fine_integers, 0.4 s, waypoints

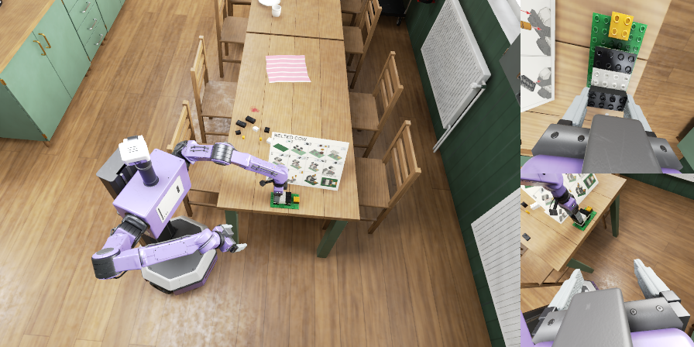R 504 -71 1091, 31 57 -76, 88 -48 0, 94. L 546 347 819, 0 0 -100, 34 -94 0, 62. Base. Camera 772 -557 2431, -19 51 -84, 91 40 4
50389,-7143,109123,-22852,-13562,-8385,9400,54591,34743,81881,-30913,-5444,-80,6229,0,0,0

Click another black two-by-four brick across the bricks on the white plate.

50558,-7049,109125,-22862,-13566,-8367,9400,54597,34737,81776,-30922,-5447,-52,7576,9,-1,4
